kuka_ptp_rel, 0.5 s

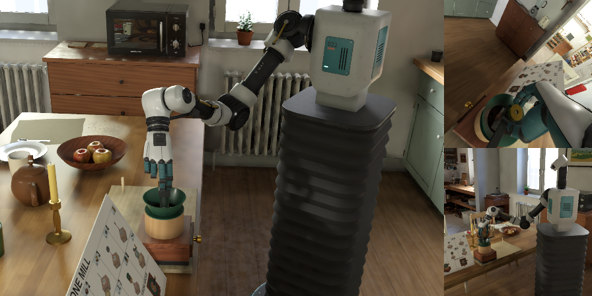R joints 32 18 87 41 -89 -37, 562 -283 240, 1 -1 -100, 76 66 0, 40, tips 15 19 124, 24 74 125, 7 75 125, -10 40 66, -22 39 59. Torso joints 458. Base. Camera 1534 464 902, -79 -46 -41, -52 85 4

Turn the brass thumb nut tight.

PTP_REL {A1 5.70, A2 0.66, A3 -8.80, A4 6.89, A5 -6.65, A6 -17.37}
GRIP(40.6)
